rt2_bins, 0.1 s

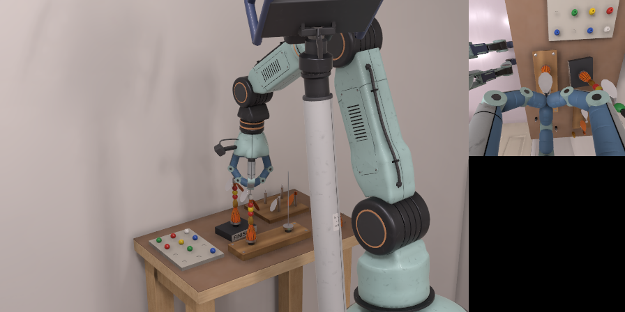R 417 34 179, 2 3 -100, 83 -56 0, 3, tips 0 -9 132, 8 4 132, -9 4 132. Base. Camera -991 1041 937, 77 -53 -36, -57 -82 -2

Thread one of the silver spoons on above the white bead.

0 128 128 126 128 128 128 255 128 128 128 127 129 127 129 128 127 128 128 128
